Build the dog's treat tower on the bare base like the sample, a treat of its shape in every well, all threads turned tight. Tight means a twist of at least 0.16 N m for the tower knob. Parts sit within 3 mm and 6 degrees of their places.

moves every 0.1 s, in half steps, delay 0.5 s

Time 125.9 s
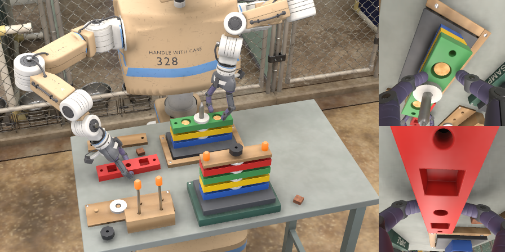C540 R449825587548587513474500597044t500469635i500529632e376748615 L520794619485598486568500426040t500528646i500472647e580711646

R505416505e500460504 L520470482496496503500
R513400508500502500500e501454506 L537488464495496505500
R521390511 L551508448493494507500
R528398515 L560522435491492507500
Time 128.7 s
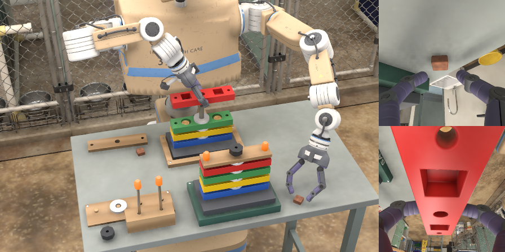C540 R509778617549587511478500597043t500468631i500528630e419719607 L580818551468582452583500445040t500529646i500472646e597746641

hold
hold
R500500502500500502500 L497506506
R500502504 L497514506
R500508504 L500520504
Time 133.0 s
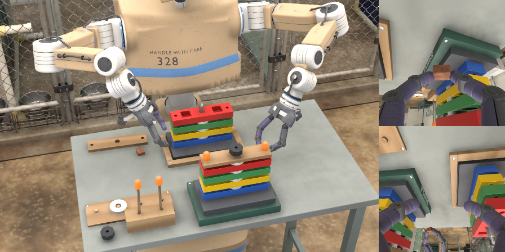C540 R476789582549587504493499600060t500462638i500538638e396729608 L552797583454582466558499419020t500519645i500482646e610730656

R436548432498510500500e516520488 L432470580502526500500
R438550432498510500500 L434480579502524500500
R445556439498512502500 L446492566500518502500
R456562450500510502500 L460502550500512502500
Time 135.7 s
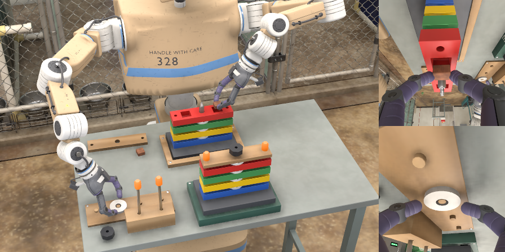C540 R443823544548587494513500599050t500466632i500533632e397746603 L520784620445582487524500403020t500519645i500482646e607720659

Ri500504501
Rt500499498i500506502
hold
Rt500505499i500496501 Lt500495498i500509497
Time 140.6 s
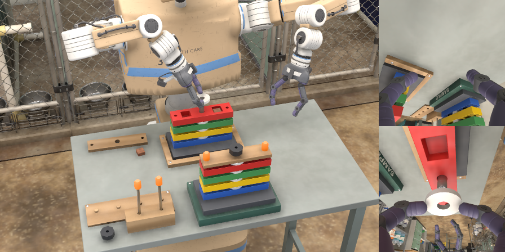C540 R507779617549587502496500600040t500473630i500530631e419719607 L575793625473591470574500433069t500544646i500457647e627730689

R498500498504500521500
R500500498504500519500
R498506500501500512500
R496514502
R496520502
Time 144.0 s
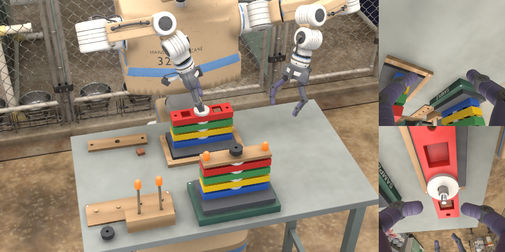C540 R507781616534594504496498600048t500468630i500532631e428715610 L575793625473591470574500433069t500544646i500457647e626730689

Rt500464514i500535514
Rt500472508i500531508
Rt500482502i500519502
Rt500491500
Rt500495499i500502500
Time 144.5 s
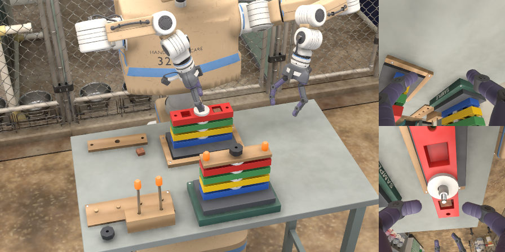C540 R507781616534594504496497600058t500463635i500537636e428715610 L575793625473591470574500433069t500544646i500457647e626730689

hold
R494500501500498500500t500510500i500490500
R486504500t500512500i500488500
R478508497500496502500t500512500
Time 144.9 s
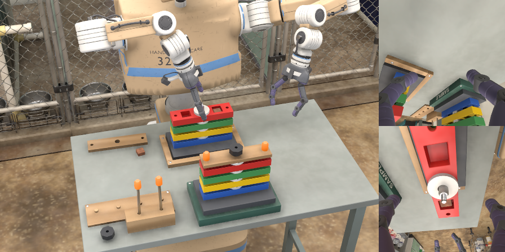C540 R507781616534594504496497600126t500428647i500573647e428715610 L575793625473591470574500433069t500544646i500457647e626730689

R472512497500494504500t500508499i500490499
R466518496499492506500t500506499i500490499
R458524495499492506500t500505500i500489500
R452528494499492506500t500505500i500488500
R449530492497490508500t500507500i500488500
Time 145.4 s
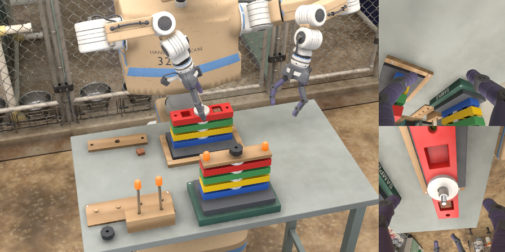C540 R505782616534594504495497600111t500436647i500564647e426715609 L575793625473591470574500433069t500544646i500457647e626730689

R447532492497488508500t500507500i500488500
R447532492499490508500t500508500i500488500
R447532492499490508500t500508500i500488500
R447532492497490508500t500508500i500488500
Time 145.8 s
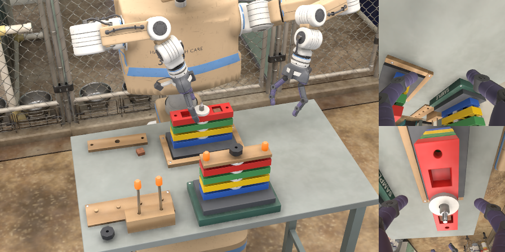C540 R499786615530595505490497599094t500443646i500554646e423717608 L575793625473591470574500433069t500544646i500457647e626730689

R446532494497490508500t500508500i500488500e476508499
R446532494497490508500t500510500i500495500
R447532492497488508500t500512500i500495500
R447532492497488510500t500512500
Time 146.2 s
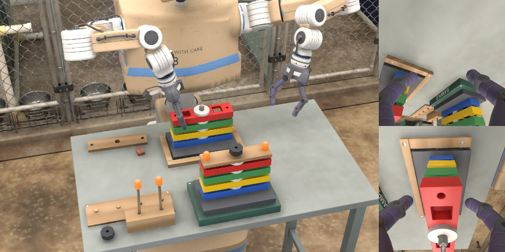C540 R489793612525597506483498598072t500451646i500540647e417720606 L574793625473591470574500433069t500544646i500457647e627730689

R447530492497490510500t500502500i500495499
R447532492495490507500t500510497i500481494
R447534492495490507500t500503499i500496499e476514501
R450532494497490508500t500513497i500487496e479500506
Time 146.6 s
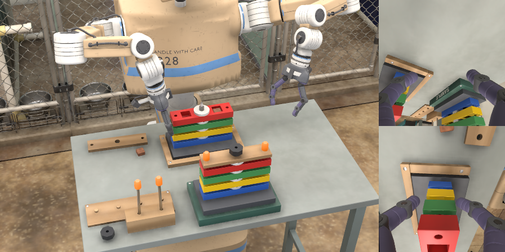C540 R478800611520598506476499597049t500462646i500527647e411722606 L574793625473591470574500433069t500544646i500457647e627729689

R456530495497490506500t500499502i500510503e485498506
R464526496495492505500
R472526497497494506500t500495502
R482522498498496504500
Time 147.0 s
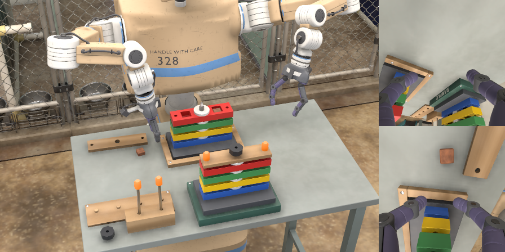C540 R467807608513599505468499595033t500471646i500521645e405726606 L575793625473591470574500433069t500544646i500457647e627730689

R490516501
R494506501
hold
hold
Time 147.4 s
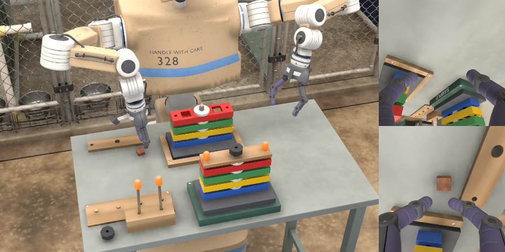C540 R458814607508600504461500592027t500477646i500520646e401726607 L574793625473591470574500433069t500544646i500457647e627730689

R500498502500498500500
hold
R498498502500500500500
R498502502
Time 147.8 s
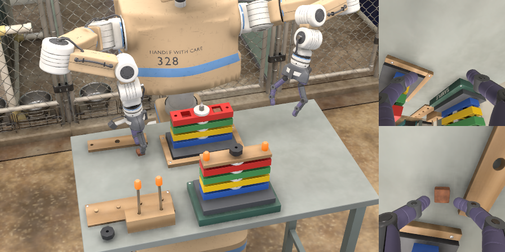C540 R455818606507600503460500592033t500475646i500524647e401729606 L574793625473591470574500433069t500544646i500457647e627730689

R498510502
R500518502
R500520502
R500516502
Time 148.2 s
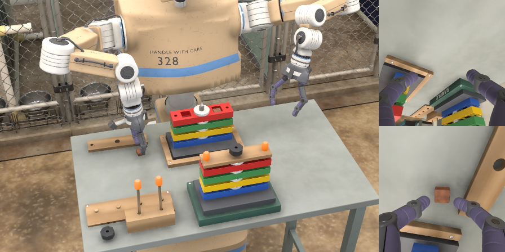C540 R456818606506600503459500591033t500475646i500525647e401729606 L574793625473591470574500433069t500544646i500457647e627730689

hold
hold
hold
Rt500505500i500495500
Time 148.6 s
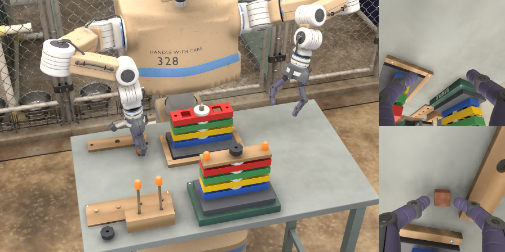C540 R456821606506600503459500591033t500475646i500525647e401730605 L574793625473591470574500433069t500544646i500457647e627730689

hold
Rt500505500i500495500
Rt500505500i500495500
Rt500503499i500497499
Rt500506498i500492497
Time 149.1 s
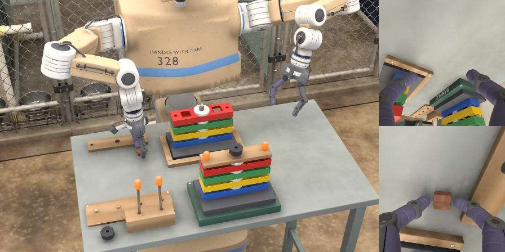C540 R456822606506600503459500591033t500475646i500525647e402732605 L574793625473591470574500433069t500544646i500457647e627730689

Rt500508497i500487495
R498494502t500508497
R500478502t500509497i500487496
R504458502500502500500i500488496
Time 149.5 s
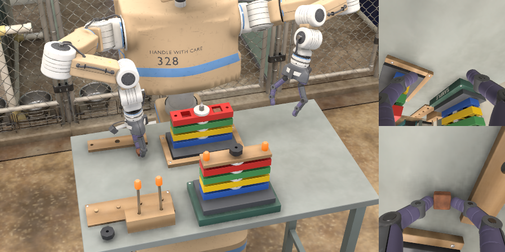C540 R456822606506600503459500591023t500481646i500520647e402732605 L574793625473591470574500433069t500544646i500457647e627730689

R512434503500506500500
R521416507500508500500t500508497
R533404508500508500500e523434523
R539402511500510500500e534422532
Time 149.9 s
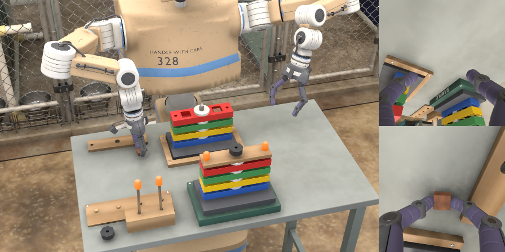C540 R456822606506600503459500591020t500482646i500518646e402732605 L574793625473591470574500433069t500544646i500457647e627730689

R545400511500510500500e538424535
R551404512500510500500e543438531
R563426514502510500500e558458521
R577446515502510500500
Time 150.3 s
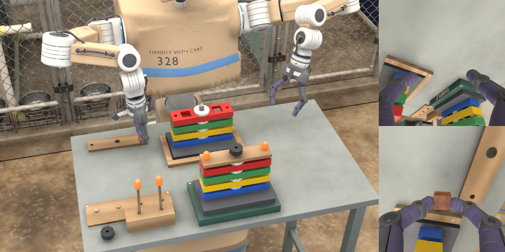C540 R459808607507600502463500593020t500482646i500518646e402724607 L574793625473591470574500433069t500544646i500457647e627730689

R590468519500508500500
R590488519500508498500
R578500517500506498500
R557504513
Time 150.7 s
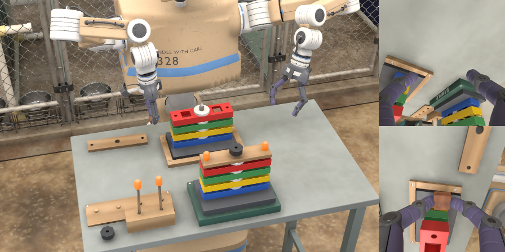C540 R469788609507600501470501595020t500482646i500518646e409709614 L574793625473591470574500433069t500544646i500457647e627730689

R527504507
R508500503
hold
hold
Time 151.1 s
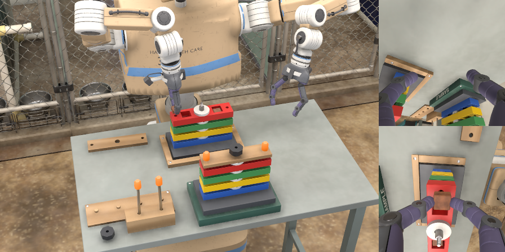C540 R488783612506600502476500597020t500482646i500518646e427705617 L575793625473591470574500433069t500544646i500457647e626730689

R498506502
R498512504
R496514503
R496510502
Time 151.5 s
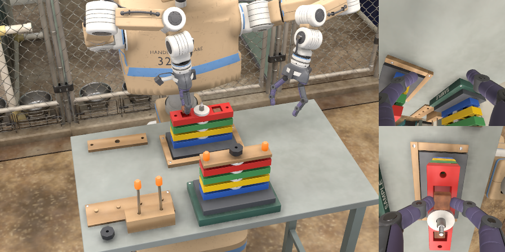C540 R494783613507600502477500597020t500482646i500518646e434705617 L574793625473591470574500433069t500544646i500457647e626730689

hold
R498500502
hold
hold
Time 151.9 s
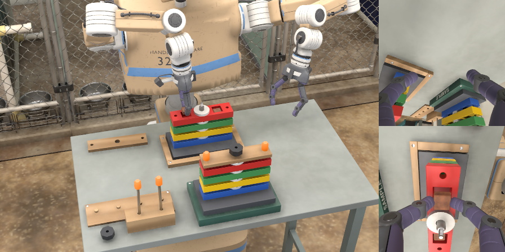C540 R494786613507600502476500597020t500482646i500518646e434707616 L575793625473591470574500433069t500544646i500457647e626730689

Rt500506498i500491497
Rt500502499i500497499
Rt500499500i500501500
Rt500497500i500503500
Rt500495500i500505500
Rt500492500i500508500
Ri500506500
R498498502500500502500
Rt500499500
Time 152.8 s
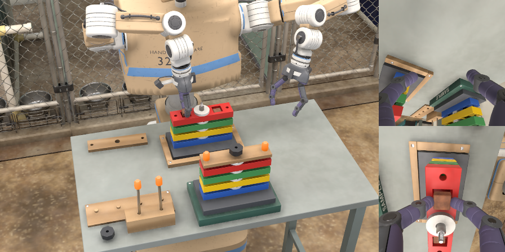C540 R494787613507600502477500597023t500481646i500520646e434707616 L575793625473591470574500433069t500544646i500457647e626730689

hold
R494496501t500494500i500507500
R476486497t500482500i500518500
R459474493500500498500t500482500i500518500
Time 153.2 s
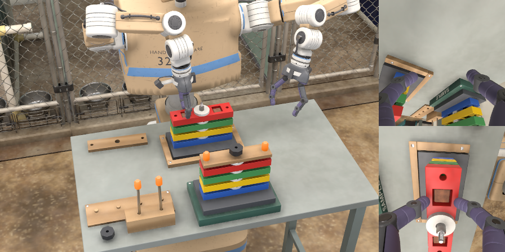C540 R494787613507600502477500597036t500473646i500526646e434707616 L575793625473591470574500433069t500544646i500457647e626730689

R440472493501500492500t500487500i500514500
R428482493501502488500e404500494
R417510500504502482500e381524488
R412536508507502479500e367550484
